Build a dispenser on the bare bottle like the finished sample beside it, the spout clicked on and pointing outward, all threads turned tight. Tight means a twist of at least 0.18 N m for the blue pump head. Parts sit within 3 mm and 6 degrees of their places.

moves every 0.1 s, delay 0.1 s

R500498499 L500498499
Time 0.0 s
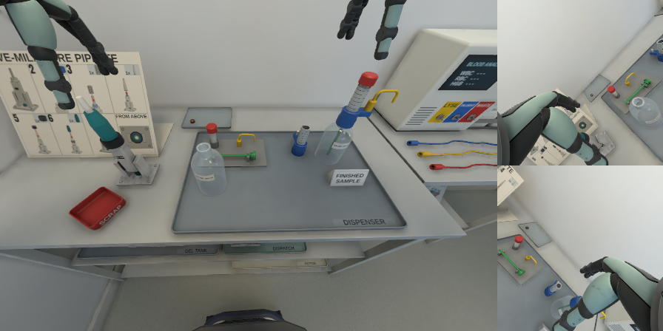C549 R538514320500600500495500600081t513490603i518589604m503590605e601500268 L447524307500600500505500400081t513510603i518411604m503410605e386510256 E497532

B500502506
B499507520
B498514538
B498519551
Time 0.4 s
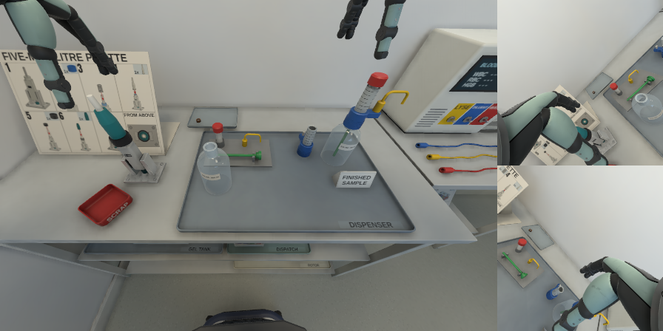C549 R538514320499600500495500600081t513490603i518589604m503590605e600500267 L447524307500600500505500400081t513510603i518411604m503410605e384510256 E497532

B498521558
B497521557
B498517548
B499511533
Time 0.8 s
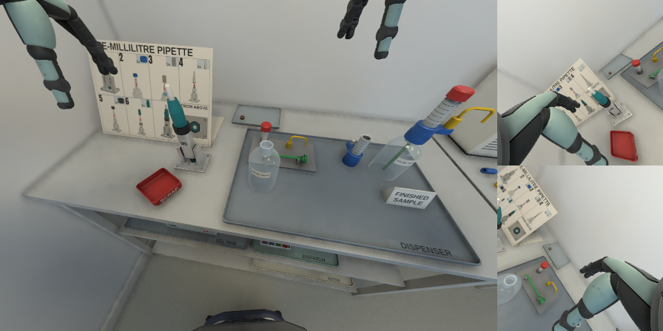C549 R538513320500600499495501600081t513490603i518589604m503590605e605500266 L447524307501600500505500400081t513510603i518411604m503410605e389510258 E497532

hold
hold
hold
L501499499
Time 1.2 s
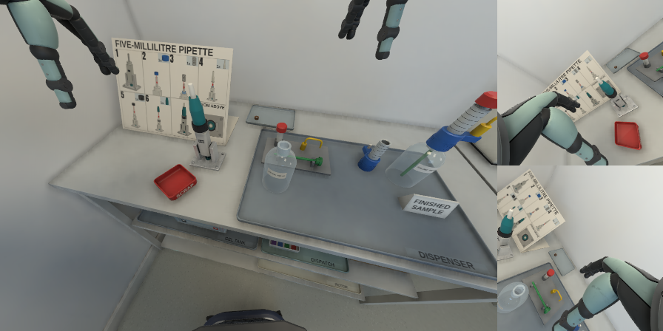C549 R538513320500600500495500600081t513490603i518589604m503590605e601500268 L447524307500600500505500400081t513510603i518411604m503410605e386510257 E497532

R497498498
hold
hold
hold
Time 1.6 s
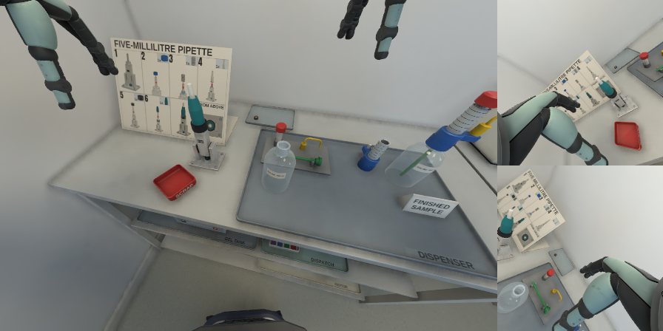C549 R538513320500600500495500600081t513490603i518589604m503590605e601500268 L447524307500600500505500400081t513510603i518411604m503410605e386510256 E497532

hold
hold
E498499
E481489
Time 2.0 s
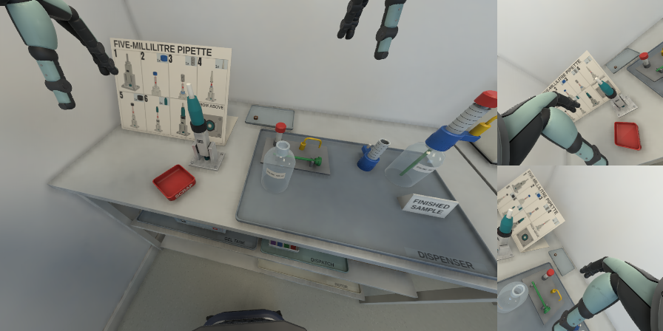C549 R538513320500600500495500600081t513490603i518589604m503590605e601500268 L447524307500600500505500400081t513510603i518411604m503410605e385510256 E497532

E454472
E428456
E420451
E436460
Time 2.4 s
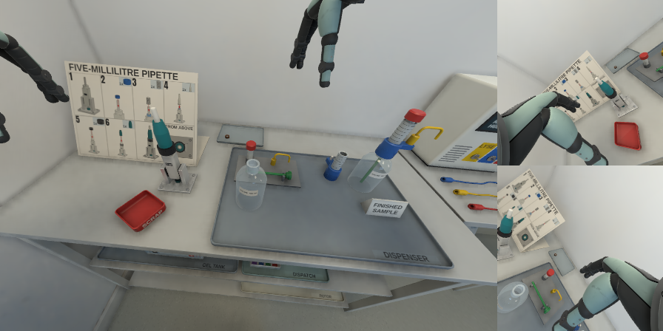C541 R519516324500600500476500597081t513490603i518589604m503590605e591503285 L433527294500600500525500403081t513510603i518411604m503410605e382513232 E485525

hold
hold
hold
hold
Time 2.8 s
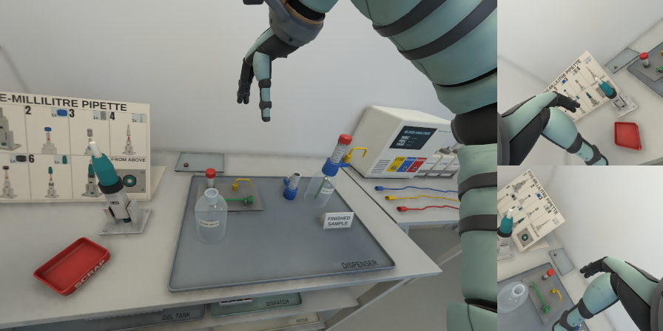C534 R503519325500600500460500592081t513490603i518589604m503590605e581505298 L423529281500600500540500408081t513510603i518411604m503410605e383516212 E475518

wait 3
Rm500499500
Ri498500500m500487500
Ri497500500m500460488
Ri496500500m501453471
Ri496500500m502462460
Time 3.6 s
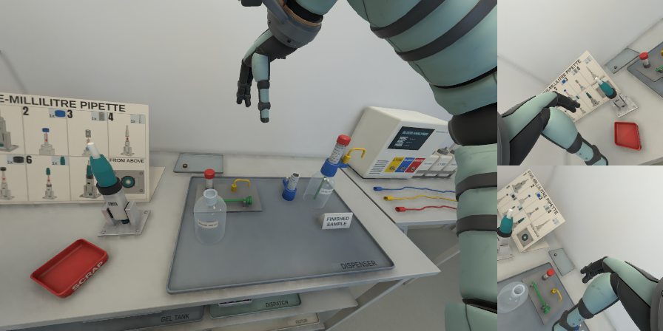C534 R503519325500600500460500592074t513490603i516589604m503564601e581505299 L423529281500600500540500409081t513510603i518411604m503410605e383516212 E475518

Ri498500500m502482467
hold
Rm500499494
hold
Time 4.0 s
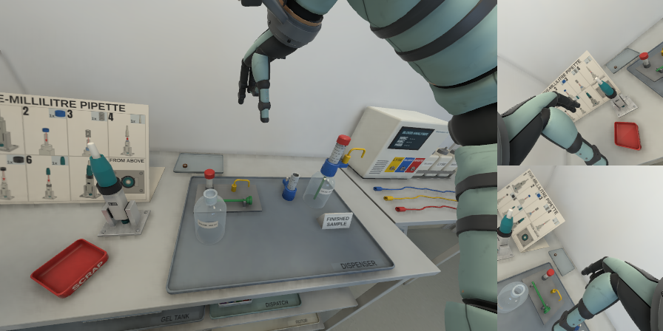C534 R503519325500600500460500592060t513490603i513589604m505537564e581505299 L423529281500600500540500409081t513510603i518411604m503410605e383516212 E475518

Rm500500499 Lt500501500i500499500
Lt500506498i500493497m500496498
Lt499513493i500490494m500489494
Lt500517489i500483489m500484490
Lt499516488i500484487m500484488
Li500487489
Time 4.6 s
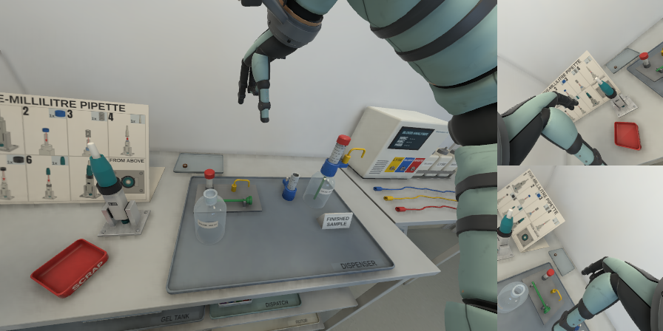C534 R503519325500600500460500592061t513489603i513589604m505537562e581505299 L423529281500600500540500409081t512521598i518403601m503401600e383516212 E475518

Lt499505495m500493494
Lt499502498
Lt501501499
R501495498 L501495498e501496499
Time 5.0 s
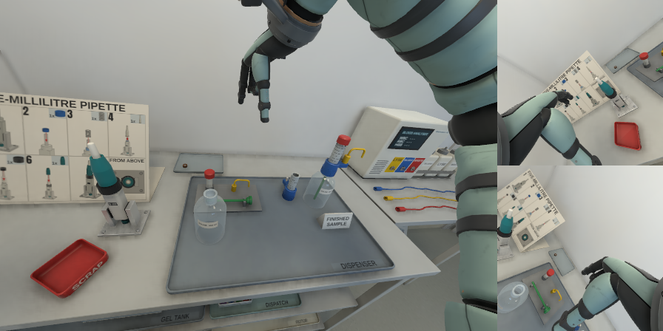C534 R503519325500600500460500592061t513489603i513589604m505537562e581505299 L423529281500600500540500409081t511531590i518391590m503390591e383516212 E475518

R502487496501500500500e500488496 L502487497501500500500e503485494
R502478495e502478492 L502478496e505474490
R502472495e501472491 L502472495e506469490
R502471497e499471491 L501471497e507469492
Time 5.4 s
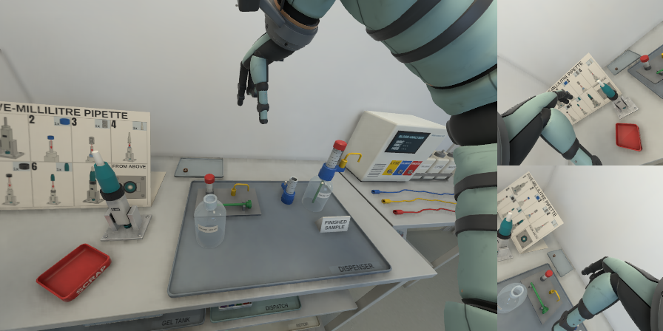C533 R502519327500600501459500591061t513489603i513589604m505537562e580505299 L422530283500600501541500409081t512531589i518390590m503389591e384514211 E475518

R500476500e499474493 L500475500e506473495
R499480503e499476494 L499479502e505475496
R499482504e499477495 L499482502e504476496
R499487502e501480496 L500488502e503479496
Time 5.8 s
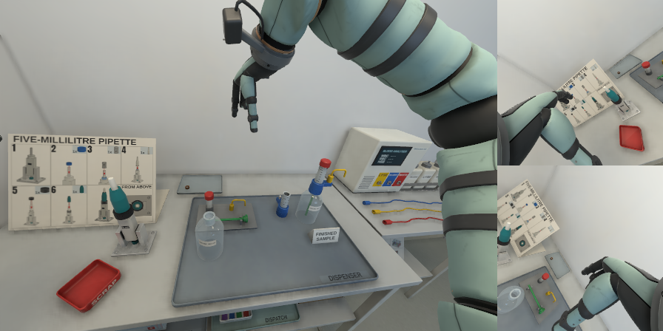C529 R498522335500600500459500591061t513489603i513589604m505537562e576507304 L418532290500600501541500409081t512531589i518390590m503389591e383515214 E475518

R499496501e500490499 L500495501500500500500e502489499
R500501500499500500500
hold
hold
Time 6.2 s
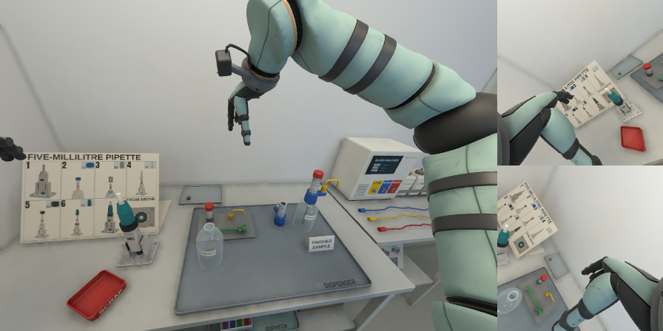C527 R495527340500600500459500591061t513489603i513589604m505537562e574509307 L416537294500600500541500409081t512531589i518390590m503389591e382517217 E475518

hold
hold
R501497497500500501500
R498500497498501503500
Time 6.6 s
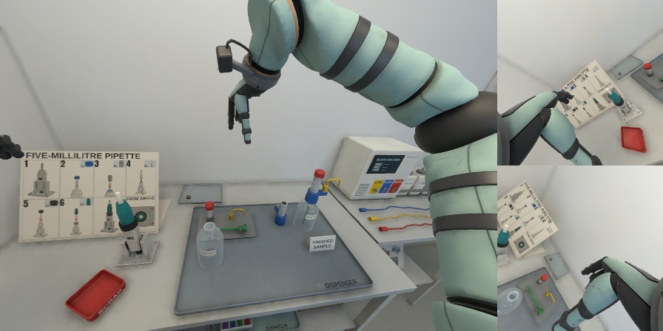C528 R496526339500600499459501591061t513489603i513589604m505537562e575508306 L416537294500600500541500409081t512531589i518390590m503389591e382517216 E475518

R495503496495503505500e500501501
R492506494492504508500e501501501 L500499500
R489508491488506511500e502502501
R487509488484508514500e502504502
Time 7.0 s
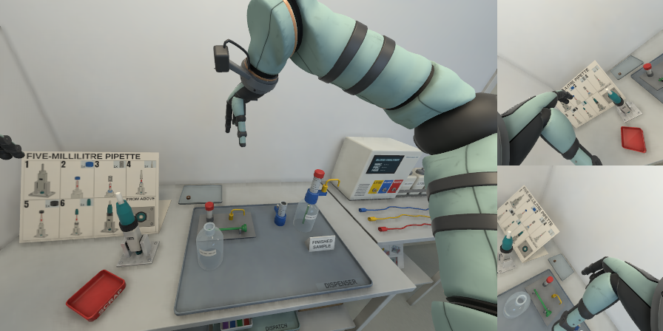C528 R493528338492599492462504592061t513489603i513589604m505537562e575509307 L416537294500600500541500409081t512531589i518390590m503389591e382517216 E475518

R484509486481511517500e502505502
R482509485476514519500e503505502
R480507484471517521500e503506503
R479504483466520522500e504506503
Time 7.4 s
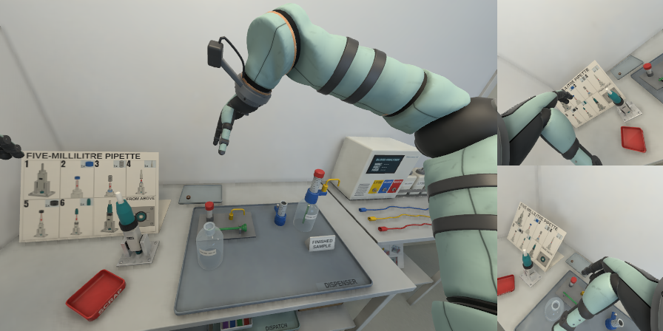C528 R485533331466588468474524594061t513489603i513589604m505537562e576510307 L416537294500600500541500409081t512531589i518390590m503389591e382517216 E475518

R479501484461524522500e504507503
R479496487455528522500e504507503
R480493493449531521500e505508503
R483491500444534520500e505508503
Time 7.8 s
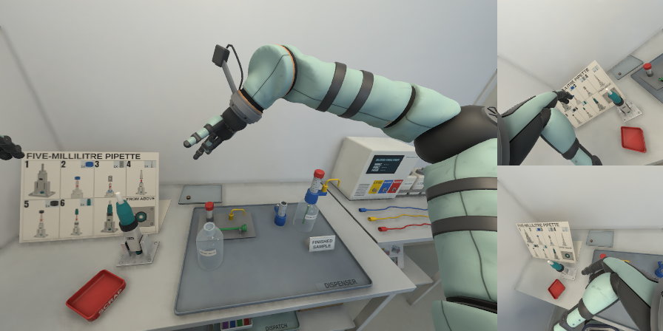C528 R475533325432552448488562578061t513489603i513589604m505537562e578513308 L416537294500600500541500409081t512531589i518390590m503389591e382517216 E475518

R486490509438536519500e506509503
R491491518434538517500e505509503
R497496527429539515500e506509502
R502502535426539515500e506509502
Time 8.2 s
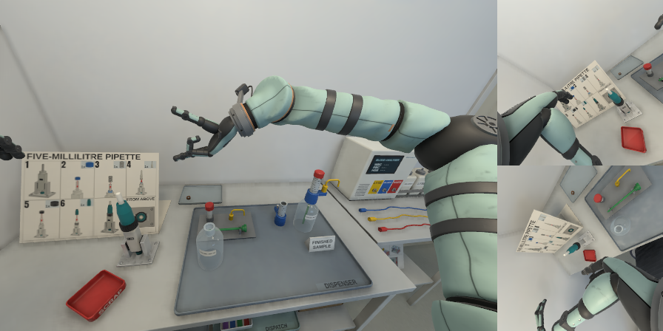C528 R467528328403489478487599506061t513489603i513589604m505537562e581516309 L416537294500600500541500409081t512531589i518390590m503389591e382517216 E475518

R508510540425539515500e506509502
R514519541424539515500
R520528540425538516500
R524536537427539517500
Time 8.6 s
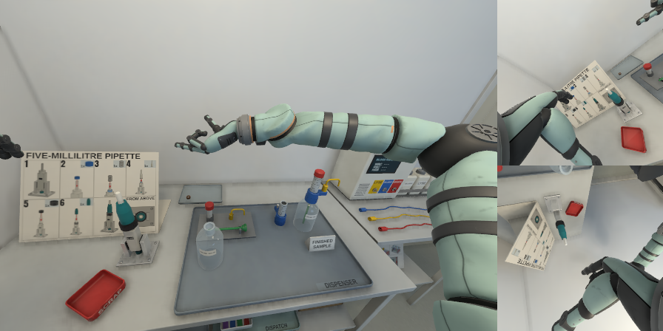C528 R470532349422494562440538430061t513489603i513589604m505537562e584519309 L416537294500600500541500409081t512531589i518390590m503389591e382517216 E475518

R528542533430539517500
R531546526433539517500
R532547519438539517500e504504500
R533547512444539516500e504504500
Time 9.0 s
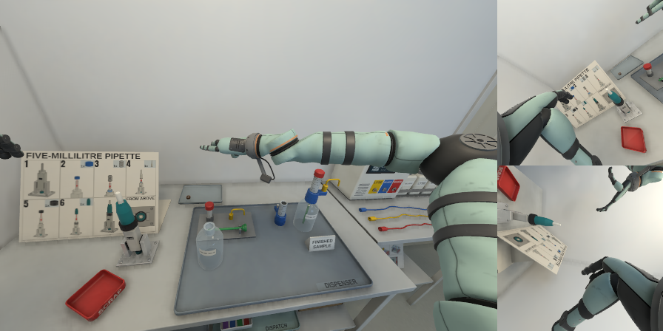C528 R483553365459558570410460481061t513489603i513589604m505537562e587523309 L416536294500600500541500409081t512531589i518390590m503389591e382517216 E475518

R533544506450539514500e504505500
R531542500456537512500e504505500
R528538497462535510500e502505501
R526532495468532508500e502502500
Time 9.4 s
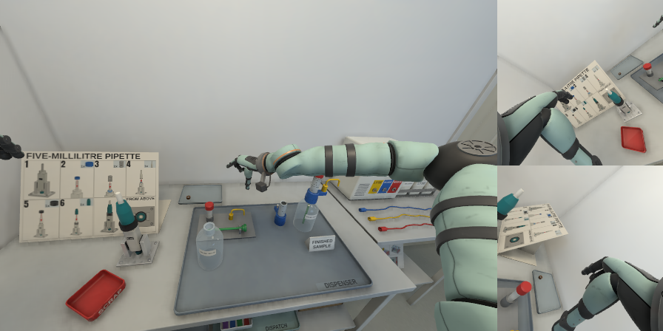C528 R498575367472591529435459564061t513489603i513589604m505537562e590525308 L416537294500600500541500409081t512531589i518390590m503389591e382517216 E475518

R523528492473527506500
R518522491479523505500
R514516493484518503500
R511511495489513502500
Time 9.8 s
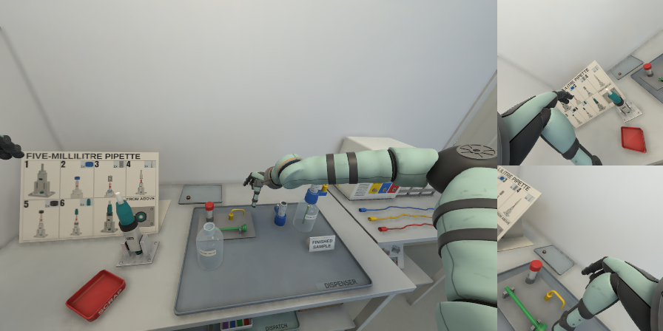C528 R508588364468595502473489596061t513489603i513589604m505537562e591527308 L416537294500600500541500409081t512531589i518390590m503389591e382517216 E475518

R506505496494507501500
R502501497497503500500
hold
R500498499
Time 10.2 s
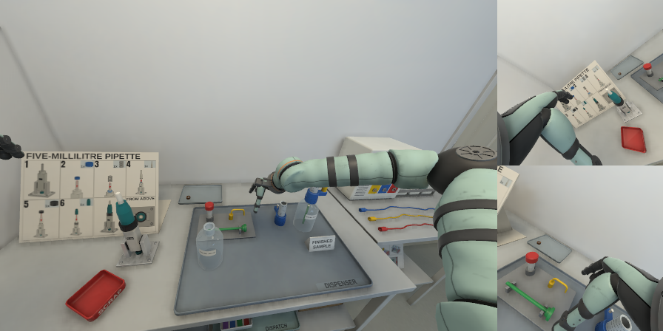C528 R511592362466594495486500599061t513489603i513589604m505537562e592527308 L416537294500600500541500409081t512531589i518390590m503389591e382517216 E475518

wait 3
R500497499
R500496498
hold
hold
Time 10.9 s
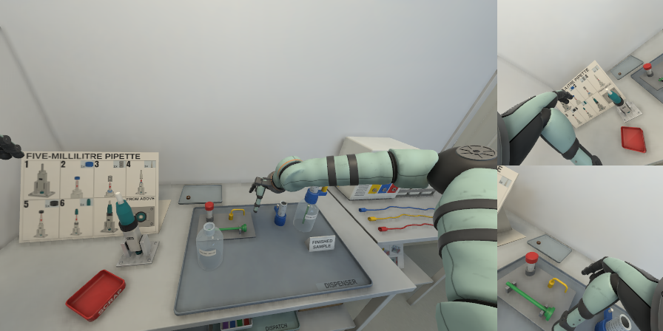C528 R511592362466594495486500599061t513489603i513589604m505537562e592527308 L416537294500600500541500409081t512531589i518390590m503389591e382517216 E475518

hold
R500507499t500504501i500496501 L505507503501500496500t500496504i500504504m500504504
R500516499t500510501i500490501 L511516507503501491500t500491508i500510508m500510508
R500526499t500511501i500489501 L516528512506501486500t500491508i500506505m500505505
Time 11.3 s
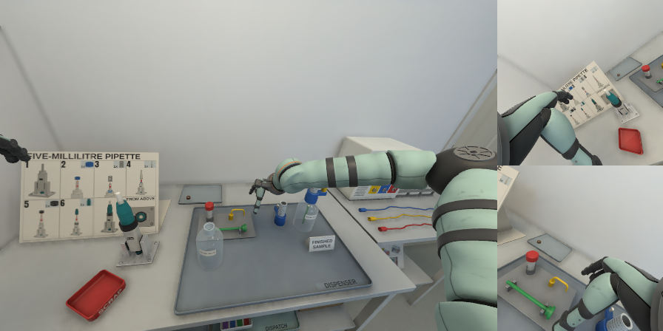C528 R510594362466594495486500599058t513491604i513587605m505537562e591527308 L417539296505600501541499409081t513530591i518392591m503391592e382517217 E475518

R500533498501499500500t500513500i500487500 L521537517508501481500t500489506i500507503m500504501
R500532498t500512500i500489500 L525543520509502478500t500503497i500503502m500502502
R500527499t500505500i500494500 L527547520509502476500t500502498i500504503m500505504
R501522499t500503500 L527547520510502475500t500502498i500502502m500504503
